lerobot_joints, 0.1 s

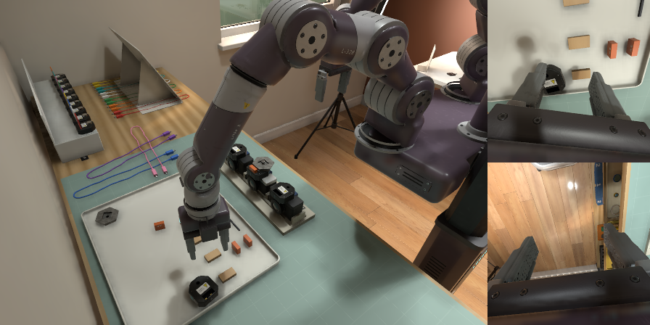R joints -39 14 25 100 0 41 39, 347 45 221, 0 0 -100, 0 100 0, 94. L joints 79 44 20 84 0 32 84, 143 622 89, 0 -1 -100, -28 -96 1, 61. Torso joints 769. Base. Camera -246 797 657, 65 -45 -62, -57 -82 0
{"right_j1.pos": -38.8, "right_j2.pos": 14.2, "right_j3.pos": 25.1, "right_j4.pos": 100.2, "right_j5.pos": 0.1, "right_j6.pos": 40.6, "right_j7.pos": 38.7, "right_grip.pos": 100, "left_j1.pos": 79.2, "left_j2.pos": 44.0, "left_j3.pos": 20.0, "left_j4.pos": 84.1, "left_j5.pos": 0.0, "left_j6.pos": 32.4, "left_j7.pos": 84.4, "left_grip.pos": 65, "t1.pos": 769.4, "forward.pos": 0.0, "left.pos": 0.0, "turn_left.pos": 0.0}

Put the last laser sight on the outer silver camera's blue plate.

{"right_j1.pos": -38.8, "right_j2.pos": 14.2, "right_j3.pos": 25.1, "right_j4.pos": 100.2, "right_j5.pos": 0.1, "right_j6.pos": 40.6, "right_j7.pos": 38.8, "right_grip.pos": 100, "left_j1.pos": 83.1, "left_j2.pos": 48.3, "left_j3.pos": 18.2, "left_j4.pos": 78.7, "left_j5.pos": -0.5, "left_j6.pos": 34.7, "left_j7.pos": 97.8, "left_grip.pos": 65, "t1.pos": 769.4, "forward.pos": -0.1, "left.pos": 0.0, "turn_left.pos": 0.0}
